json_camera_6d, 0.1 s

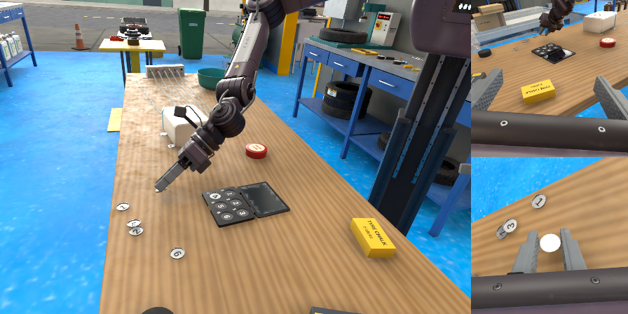R -166 60 662, -71 70 -4, -18 -13 98, 25. L 458 41 540, -98 -5 21, 22 -27 94, 110. Camera 1228, 7 -87 -49
{"right": {"position": [-0.166, 0.060, 0.662], "rotation": [-0.679, -0.701, -0.218, -0.179, -0.130, 0.975], "gripper": 0.025}, "left": {"position": [0.458, 0.041, 0.540], "rotation": [-0.009, -0.960, -0.279, 0.218, -0.274, 0.937], "gripper": 0.110}}

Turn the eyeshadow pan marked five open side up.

{"right": {"position": [-0.167, 0.060, 0.662], "rotation": [-0.690, -0.686, 0.229, 0.134, 0.189, 0.973], "gripper": 0.023}, "left": {"position": [0.458, 0.041, 0.540], "rotation": [-0.008, -0.961, -0.278, 0.218, -0.273, 0.937], "gripper": 0.110}}
